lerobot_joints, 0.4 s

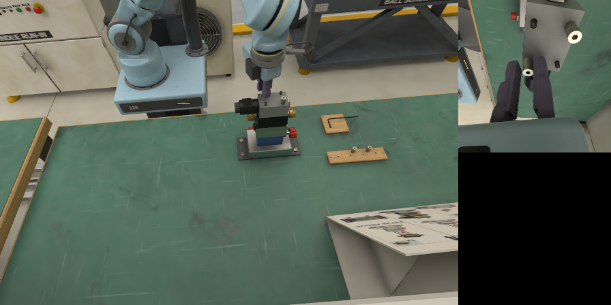R joints -82 36 -56 93 10 81 66, 414 377 216, 0 1 -100, 94 35 0, 15. Torso joints 472. Base. Camera 873 287 654, -56 -1 -83, 6 100 -5
{"j1.pos": -82.4, "j2.pos": 36.4, "j3.pos": -56.0, "j4.pos": 92.7, "j5.pos": 9.6, "j6.pos": 80.7, "j7.pos": 65.6, "grip.pos": 21, "t1.pos": 472.0, "forward.pos": 0.0, "left.pos": 0.0, "turn_left.pos": 0.0}

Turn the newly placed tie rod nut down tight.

{"j1.pos": -73.2, "j2.pos": 30.7, "j3.pos": -38.3, "j4.pos": 92.4, "j5.pos": -0.1, "j6.pos": 75.7, "j7.pos": 23.3, "grip.pos": 21, "t1.pos": 472.0, "forward.pos": 0.0, "left.pos": 0.1, "turn_left.pos": 0.0}
